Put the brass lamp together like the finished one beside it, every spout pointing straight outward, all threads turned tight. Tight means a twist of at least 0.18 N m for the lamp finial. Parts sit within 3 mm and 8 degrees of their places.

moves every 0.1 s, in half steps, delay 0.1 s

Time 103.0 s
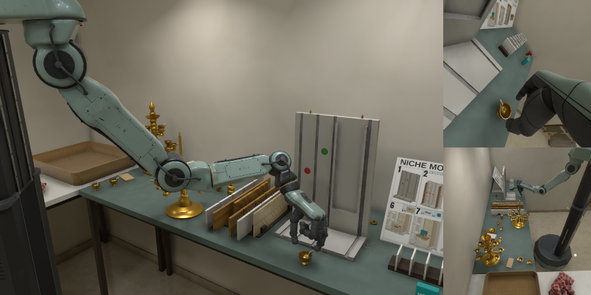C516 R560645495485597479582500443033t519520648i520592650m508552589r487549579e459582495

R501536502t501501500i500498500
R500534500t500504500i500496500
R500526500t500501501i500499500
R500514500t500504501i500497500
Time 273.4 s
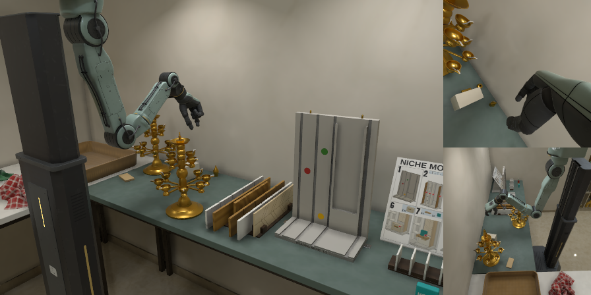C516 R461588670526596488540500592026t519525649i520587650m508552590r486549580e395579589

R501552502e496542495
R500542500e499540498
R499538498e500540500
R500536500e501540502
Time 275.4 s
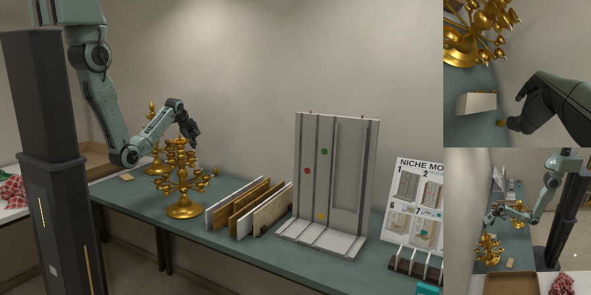C516 R458616686539592501496500600026t519525649i520588650m508552590r486549580e396600592

R511522527490450485500
R509530528490448490500
R509542531488446497500
R508552532485448504500
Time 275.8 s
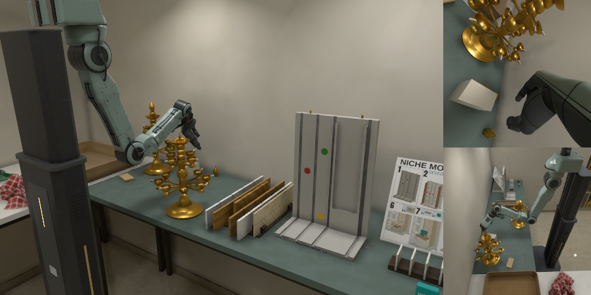C516 R460622693546588512458510590026t519525649i520588650m508552590r486549580e401598597

R503552533487450510500
R501550530491452515500
R499546528494458518500
R497540528495464517500
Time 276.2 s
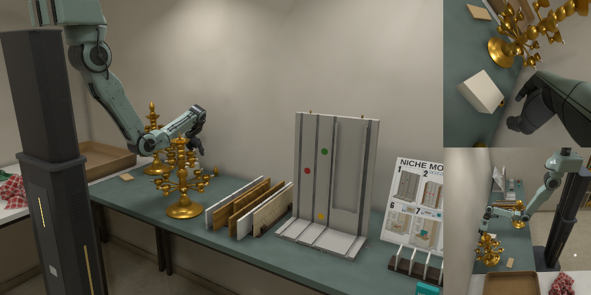C516 R461634700533593519427512568026t519525649i520588650m508552590r486549580e411592607

R497536525497468515500
R495534522498472517500
R495532519500476516500
R496534514500484510500
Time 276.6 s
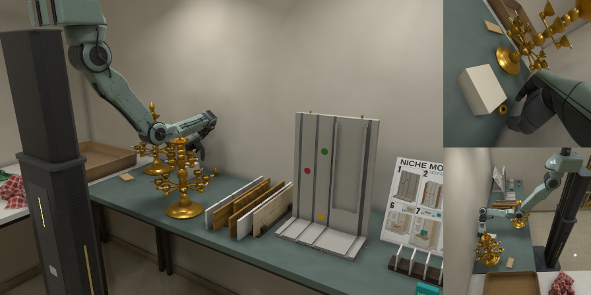C516 R459642706516596523412503548026t519525649i520588650m508552590r486549580e421583617

R498532507499492506500
R498520501
hold
hold
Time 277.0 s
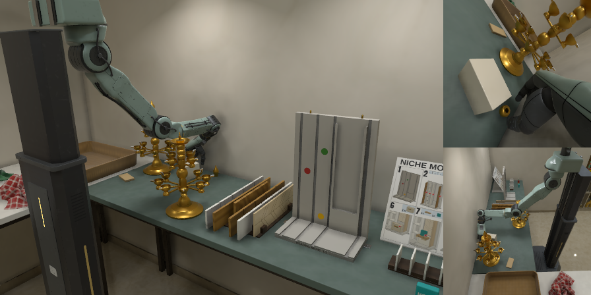C516 R458647707511597523410500543026t519525649i520588650m508552590r486549580e426578622

R500500500
R498510501
R498522501
R500532500
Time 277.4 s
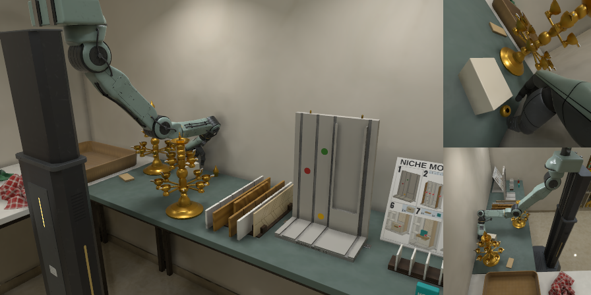C516 R458649707511597523410500543026t519525649i520588650m508552590r486549580e426578622

R500536500t500502500i500498500
R500534500t500503500i500497500
R500526500t500508499i500493499m500500497r500500497
R500514500t500502500i500498500m499500500r500499500
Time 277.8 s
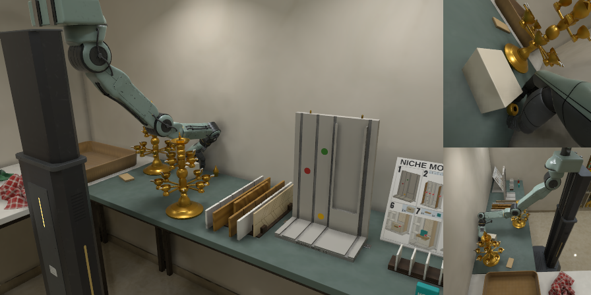C516 R458656708511597523410500543023t520527649i520586650m508552590r486549580e427576624

R500506500t500504500i500496500m500500501r500500501
Rt500505501i501495501r500500502
Rt500509500i501491500
Rt500501500i500498500
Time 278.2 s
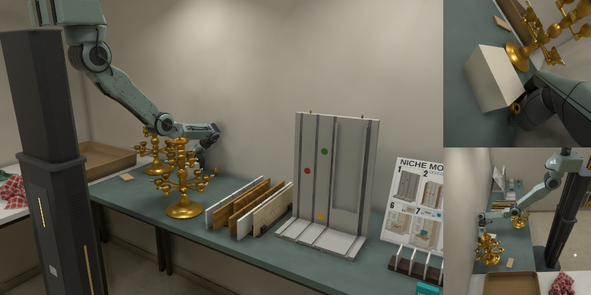C516 R458657708511597523410500543014t520533649i520580651m508552590r486548580e428575624

Rt500504498i500494498m500500498r500500498
Rt501510496i501489496m500499496r500500496
Rt502513496i502487496
Rt501515496i502486496m500500496r500500496
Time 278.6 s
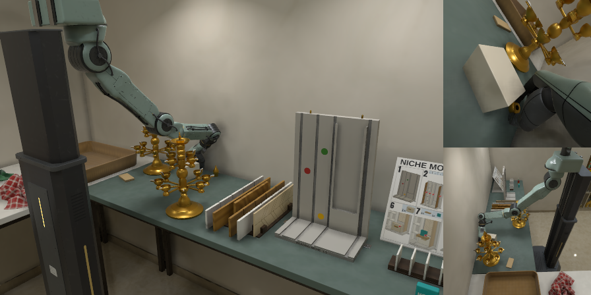C516 R458658708511597523410500543012t519534648i520578650m508552587r486548577e428575624

Rt501514497m500500496r500500497
R502498499t501510498i501490498m500500496r500500497
R502484499t501505499i501495499m500500496r500501497
R500466500m500500496r500501497
